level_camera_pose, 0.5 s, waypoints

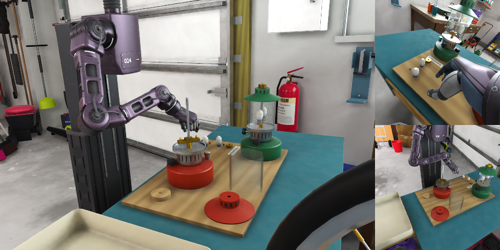R -2 351 1137, 8 92 38, 98 1 -21, 21, tips 13 16 105, 13 63 105, 5 37 63, -8 34 56, -18 33 50. Base. Camera 1281, -1 28 96, 100 4 0
R500588534508592538598501479021t500500500i500500500m500500500r500500500l500500500 B500500500

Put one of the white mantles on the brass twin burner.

R516594549496598520597500522021r500500499
